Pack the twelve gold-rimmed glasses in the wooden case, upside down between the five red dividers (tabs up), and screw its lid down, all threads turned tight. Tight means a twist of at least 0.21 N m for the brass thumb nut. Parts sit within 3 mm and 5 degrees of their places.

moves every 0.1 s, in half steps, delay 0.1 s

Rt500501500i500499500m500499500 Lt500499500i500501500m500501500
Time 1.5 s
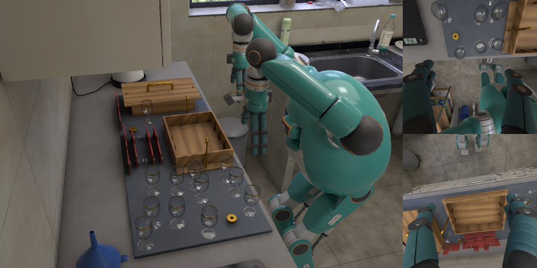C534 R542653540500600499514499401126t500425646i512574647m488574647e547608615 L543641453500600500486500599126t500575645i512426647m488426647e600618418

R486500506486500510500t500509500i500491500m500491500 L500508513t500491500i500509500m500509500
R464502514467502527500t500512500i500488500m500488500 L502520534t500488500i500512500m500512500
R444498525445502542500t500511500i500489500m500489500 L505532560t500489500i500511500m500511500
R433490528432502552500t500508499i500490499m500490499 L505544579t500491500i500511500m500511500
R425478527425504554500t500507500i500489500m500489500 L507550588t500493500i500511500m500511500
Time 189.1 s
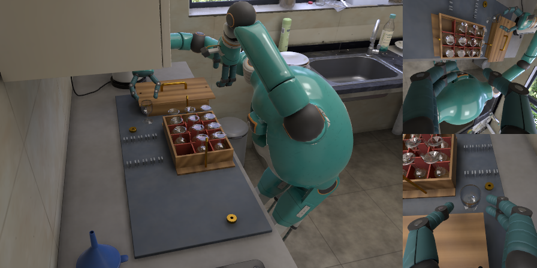C534 R453683575517571431403500476060t500461646i512538647m488538646e506653656 L523618500484587547472450582048t500533645i512468646m488468647e569616428

R505524476m500498500
R505518483m500497500
R503510490t500504499i500497499m500498500
Rt500501500i500499500
Rm500499500
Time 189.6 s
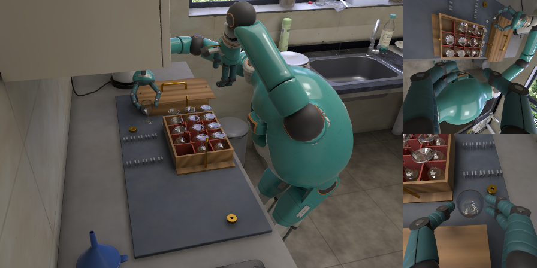C534 R455688570517571431403500476054t500464645i512535647m488535646e505655655 L523618500484587547472450582048t500533645i512468646m488468647e569616428

Rt500504500i500496500m500496500
R500500500t500505500i500495500m500495500
Ri500495500
Rt500505500i500495500m500495500
Rt500505500i500495500m500495500
Rt500501500i500499500m500495500
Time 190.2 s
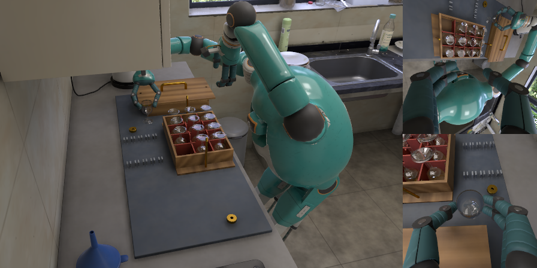C534 R455688570517571431403500476043t500470645i512530647m488530646e505655655 L523618500484587548472450582048t500533645i512468646m488468647e569616428

Rt500502500i500498500m500499500
Rt500506499i500496499m500497499
Rt500510497i500493498m500494498
Rt500511497i500492498m500493498
Rt500511497i500491498m500492498
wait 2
R500480500 L496500520
R500456500e499478496 L490500541
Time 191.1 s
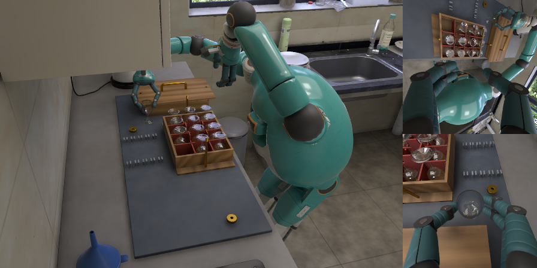C534 R455688570517571432403500476040t500472645i512528647m488528646e505655655 L523618500484587548472450582048t500533645i512468646m488468647e569616428

R500430500e497470491 L485500562
R502412501499502498500e495470488 L481500576
R504400499498504493500e496464486 L480500578
R512400495498510485500 L483500570
R526420485496522465500 L489500551
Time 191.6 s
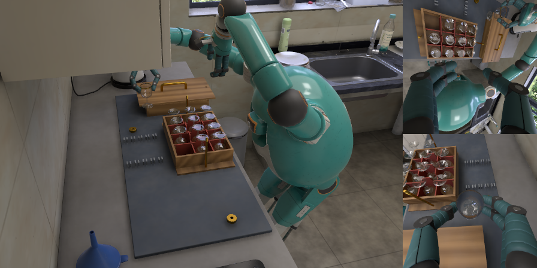C534 R455667569517570430402503479040t500472645i512528647m488528646e504648652 L518618518485587547472450582048t500533645i512468646m488468647e560611437

R538446478491536447500 L492500533
R545462476490542438500 L497500516
R547468477490542436500 L500500506
R547474477493540435500
R547476477493536433500
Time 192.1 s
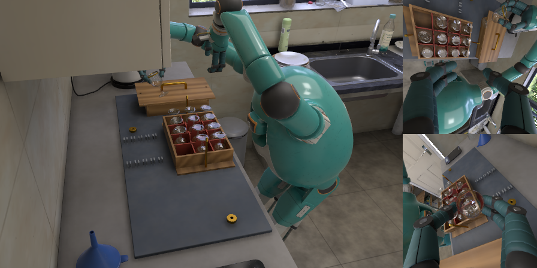C534 R466653563523555419414550509040t500472645i512528647m488528646e507644655 L517618524484587547472450582048t500533645i512468646m488468647e556609442

R545478476492532429500e523492522
R545480476493528427500
R545480476495526427500
R545482476495526427500
R545484476497522428500
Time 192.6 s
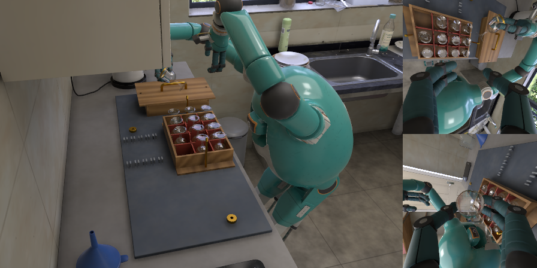C534 R479647557528534410468591524040t500472645i512528647m488528646e513643661 L517618524484587548472450582048t500533645i512468646m488468647e556609442

R545488476497518426500
R545490476498512424500
R545492476496508424500e510498507
R545494476498508424500
R546494474498506424500
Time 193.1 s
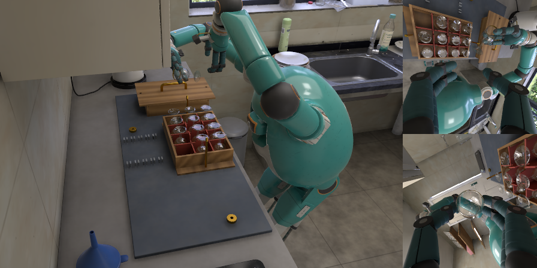C534 R491643550531512406537590523040t500472645i512528647m488528646e517643665 L517618524484587548472450582048t500533645i512468646m488468647e556609442

R546496474498502424500
R546498474500496425500
R546502474500492425500
R546504474500490425500
R543504475499490429500e487516494
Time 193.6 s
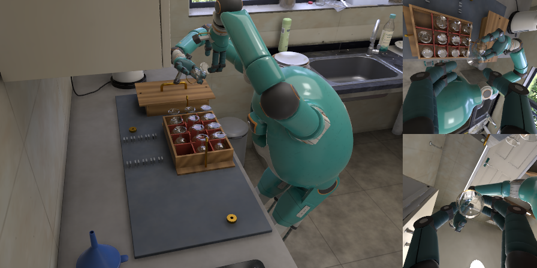C534 R504642543533489406586544525040t500472645i512528647m488528646e518645666 L517618524484587548472450582048t500533645i512468646m488468647e556609442

R540502479499490435500e488512492
R531502482500492452500
R521504487500494466500
R510500495
R502500499499500496500
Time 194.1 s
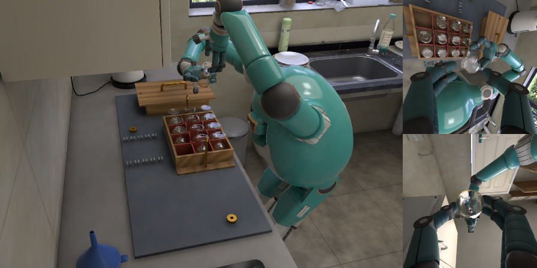C534 R512642539531474408595500532040t500472645i512528647m488528646e514650664 L517618524484587548472450582048t500533645i512468646m488468647e556609442

R500500500500500500500
R500500500
hold
L499502502
L497514510502502499500
L495526517503502497500t500499500m500501500
